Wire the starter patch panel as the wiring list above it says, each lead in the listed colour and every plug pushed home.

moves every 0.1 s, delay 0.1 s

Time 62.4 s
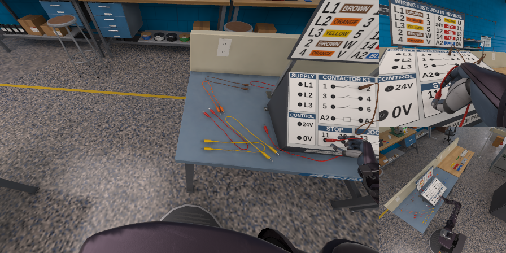C555 R642620315473560575565454560015t513520604i513559605m505536562r492534555l482533551e619557228 E506555

R495500498491494484500
R495500498492495486500l500500499
R496502499493495488500
R497503500495497493500
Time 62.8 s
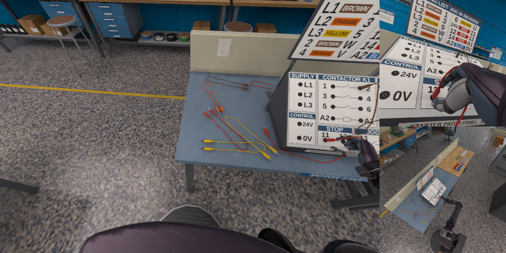C555 R641620314482573565549449571015t513520604i513559605m505536562r492534556l482533551e619555226 E506555

R498504501
R498507503
R498510505
R499512507i499498500
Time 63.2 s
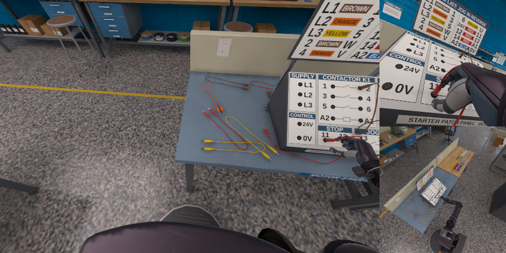C555 R641622314485577562544449574016t513520604i513560605m505537562r492534555l482533550e619555226 E506555

R499516509
R499514509
hold
R497507503i500496501
